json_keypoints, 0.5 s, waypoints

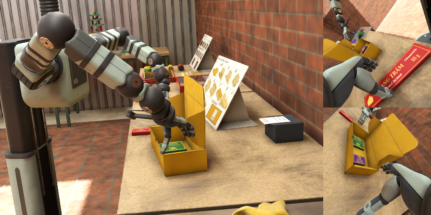R 500 -233 131, 4 8 -100, 43 90 9, 81, tips 12 -26 94, 18 105 94, 4 106 95, -11 105 92. L 364 285 63, 2 -5 -100, -16 99 -5, 74, tips 13 4 104, 18 -82 105, 3 -82 105, -11 -83 102. Base. Camera 679 -1339 537, -18 95 -25, 98 17 -7
{"right": {"points": [495.5, -243.2, 250.7, 478.8, -278.5, 126.6, 522.2, -188.2, 135.8], "thumb": [12.2, -26.5, 93.6], "index": [17.9, 104.8, 94.3], "middle": [3.7, 105.8, 94.8], "ring": [-10.7, 105.5, 91.9]}, "left": {"points": [361.6, 291.6, 183.1, 356.1, 331.6, 60.7, 371.1, 238.9, 65.9], "thumb": [12.8, 4.2, 104.3], "index": [17.5, -82.5, 105.0], "middle": [3.2, -82.3, 105.1], "ring": [-10.6, -82.7, 102.5]}, "base": [0.0, 0.0, 0.000]}

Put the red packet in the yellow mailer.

{"right": {"points": [495.8, -243.1, 250.6, 479.0, -278.4, 126.5, 522.4, -188.1, 135.7], "thumb": [12.6, -26.3, 93.5], "index": [18.0, 104.8, 94.4], "middle": [3.8, 105.9, 94.8], "ring": [-10.7, 105.5, 91.8]}, "left": {"points": [362.7, 292.6, 132.7, 357.6, 333.1, 10.2, 372.2, 239.2, 15.6], "thumb": [12.1, 3.6, 104.2], "index": [17.6, -83.0, 105.0], "middle": [3.3, -81.7, 105.1], "ring": [-10.6, -82.9, 102.5]}, "base": [-0.1, 0.0, 0.000]}
